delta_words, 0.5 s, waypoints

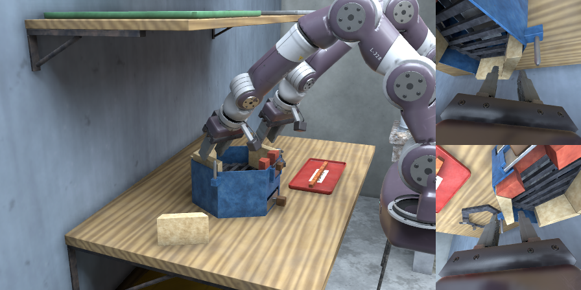R 131 343 1191, -33 85 42, -80 -1 -60, 40. L -18 346 1082, -36 79 50, -80 1 -59, 40. Base. Camera 513, 0 29 96, 100 1 0

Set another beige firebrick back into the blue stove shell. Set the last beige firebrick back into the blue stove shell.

R left 39 up 34 away 46 tipaway 1 ccw 16 tipleft 1 L left 7 up 21 near 24 tipnear 1 ccw 12 tipright 1
